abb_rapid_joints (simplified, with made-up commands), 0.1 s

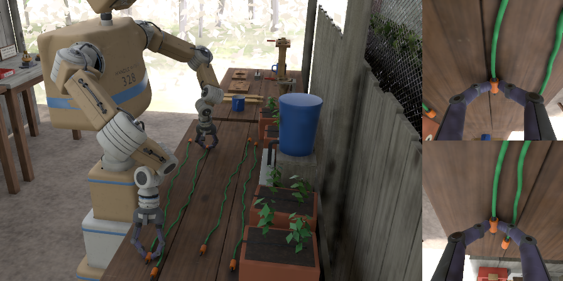R joints 66 42 -120 106 -66 -38 154, 242 -386 16, 2 -30 -95, 100 6 0, 9, tips 0 -11 145, 0 14 146. L joints 62 39 -108 95 -73 -36 153, 281 379 14, 1 34 -94, -100 -2 -1, 8, tips 0 16 143, 0 -8 142. Torso joints 624. Base. Camera 588 -1269 809, -16 90 -41, 98 17 0
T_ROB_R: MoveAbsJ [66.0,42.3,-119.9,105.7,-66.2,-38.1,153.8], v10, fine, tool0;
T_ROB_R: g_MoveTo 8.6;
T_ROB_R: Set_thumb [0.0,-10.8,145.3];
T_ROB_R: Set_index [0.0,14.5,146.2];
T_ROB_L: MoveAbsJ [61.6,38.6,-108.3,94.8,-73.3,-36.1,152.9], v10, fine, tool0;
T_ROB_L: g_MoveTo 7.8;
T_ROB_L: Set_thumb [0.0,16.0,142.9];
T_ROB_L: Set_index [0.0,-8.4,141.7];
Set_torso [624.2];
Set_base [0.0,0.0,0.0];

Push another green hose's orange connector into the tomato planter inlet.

T_ROB_R: MoveAbsJ [66.0,42.3,-119.9,105.7,-66.1,-38.2,153.8], v10, fine, tool0;
T_ROB_R: g_MoveTo 0.0;
T_ROB_R: Set_thumb [0.0,7.2,135.3];
T_ROB_R: Set_index [0.0,-14.6,130.2];
T_ROB_L: MoveAbsJ [61.3,38.7,-108.4,94.7,-72.7,-36.4,152.7], v20, fine, tool0;
T_ROB_L: g_MoveTo 0.0;
T_ROB_L: Set_thumb [0.0,-10.5,129.0];
T_ROB_L: Set_index [0.0,24.3,119.1];
Set_base [-0.1,0.1,0.0];
